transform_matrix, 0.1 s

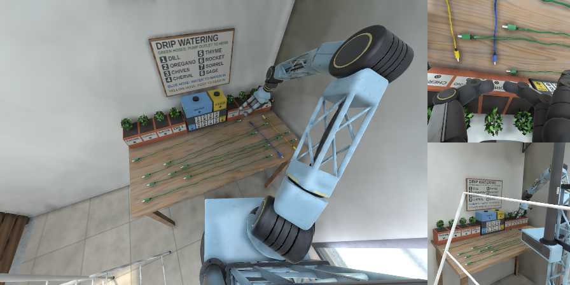R 811 -124 966, 14 15 -98, -46 89 7, 16, tips 0 -21 158, 30 123 158, 0 18 160, -30 123 158. Base. Head -2 54. Camera 13 201 1650, 59 -2 -81, -3 -100 0
matrix: -0.877 -0.459 0.142 0.811 -0.440 0.886 0.149 -0.124 -0.194 0.068 -0.979 0.966; gripper: 0.016; thumb: 0.000 -0.021 0.158; index: 0.030 0.123 0.158; middle: 0.000 0.018 0.160; ring: -0.030 0.123 0.158
base: 0.000 0.000 0.000
head: -0.028 0.938

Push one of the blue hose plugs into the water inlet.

matrix: -0.877 -0.459 0.142 0.811 -0.440 0.886 0.149 -0.124 -0.194 0.068 -0.979 0.944; index: 0.030 0.125 0.157; ring: -0.030 0.125 0.157
base: 0.000 0.000 0.001
